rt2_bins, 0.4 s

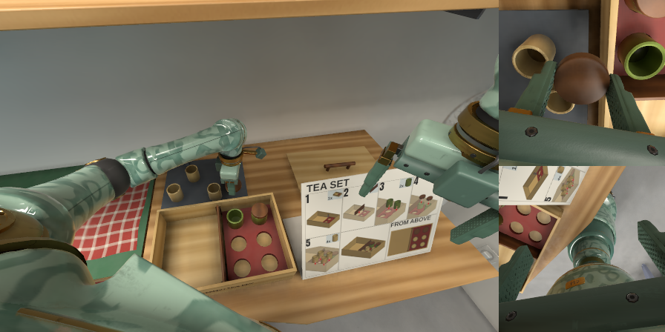R 343 -115 389, 0 1 -100, -21 -98 -1, 110. L 447 244 119, 0 1 -100, -94 -34 0, 52. Base. Head 25 48. Camera 116 33 641, 61 28 -74, 42 -91 0

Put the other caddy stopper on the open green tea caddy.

0 128 128 128 128 128 128 0 102 113 128 128 128 80 150 128 128 128 128 128
